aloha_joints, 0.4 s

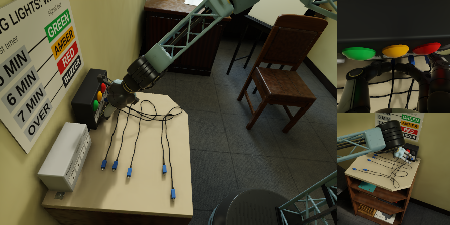R joints 40 80 45 84 58 -27 -18, 936 -150 44, 58 -5 -82, 3 -100 8, 5, tips 0 -16 159, 30 96 176, 0 12 161, -30 103 173. Torso joints 656. Camera 625 364 628, 7 -70 -71, -97 -21 11
[0.691, 1.399, 0.784, 1.472, 1.016, -0.476, -0.320, 0.03, 0.000, -0.016, 0.159, 0.030, 0.096, 0.176, 0.000, 0.012, 0.161, -0.030, 0.103, 0.173, 0.656]

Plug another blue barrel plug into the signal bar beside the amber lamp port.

[0.687, 1.388, 0.764, 1.467, 1.049, -0.433, -0.380, 0.01, 0.000, -0.017, 0.157, 0.030, 0.114, 0.165, 0.000, 0.014, 0.159, -0.030, 0.119, 0.161, 0.657]
